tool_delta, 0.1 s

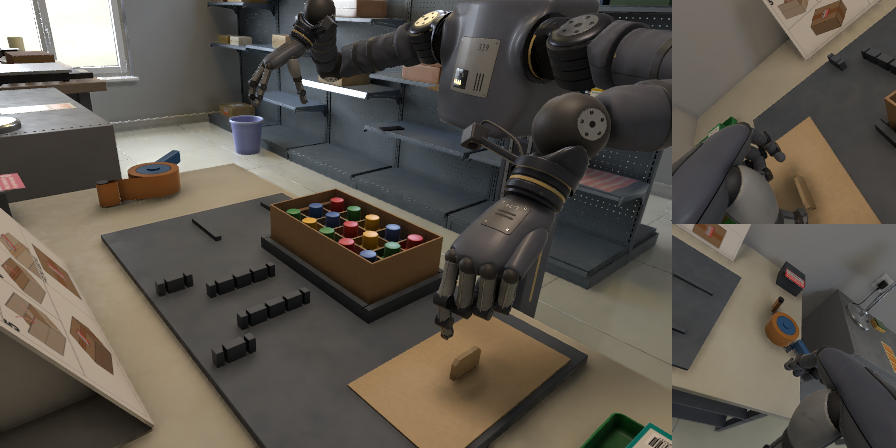R -126 195 1141, 0 100 0, -91 0 -41, 96, tips 15 -12 123, 21 106 124, 4 106 125, -13 107 122, -28 104 102. L 153 299 433, 0 100 0, 78 0 63, 38, tips 15 -10 124, 15 -83 125, 6 -44 74, -10 -41 66, -22 -39 60. Base. Camera 386, 1 41 91, 100 -3 0

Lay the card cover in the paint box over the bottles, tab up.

R500500500 L494498526500500500501t500500500i500500500m500500500r500500500l501500499 B500500500
